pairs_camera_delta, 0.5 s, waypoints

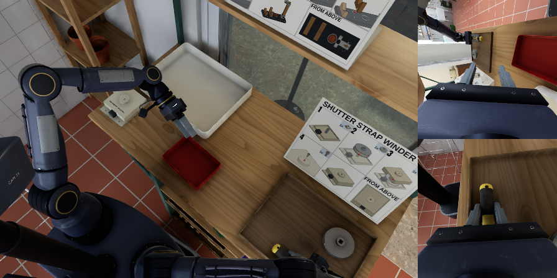R 277 416 1059, -57 -14 81, 66 -66 35, 32. L -65 -19 1030, 57 80 20, -37 4 93, 52. Base. Camera 1157, 0 -47 -88

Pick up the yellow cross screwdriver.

R: position x=-2 y=-18 z=-29 rotation rx=+0.0 ry=+0.1 rz=-0.1 grip=-32 | L: position x=+0 y=+0 z=+0 | base forward=+0 left=+0 turn_left=+0.0
